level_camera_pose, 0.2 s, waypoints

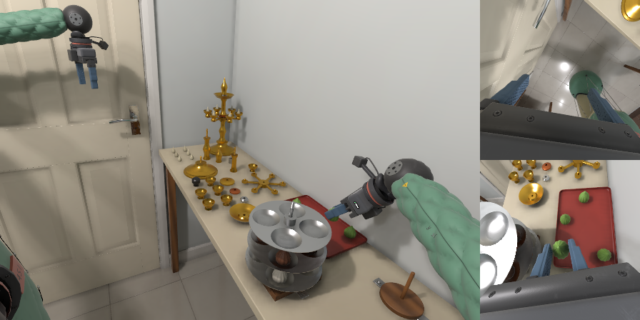R 280 394 583, -43 76 48, 74 0 67, 31. L -557 164 998, 0 100 0, 73 0 -68, 110. Base. Camera 521, 3 40 91, 100 -6 0
R570599396457576548574500567031 L361541500500600500573500432110 B500500500

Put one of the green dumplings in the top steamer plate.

R569589387457576548574500567030
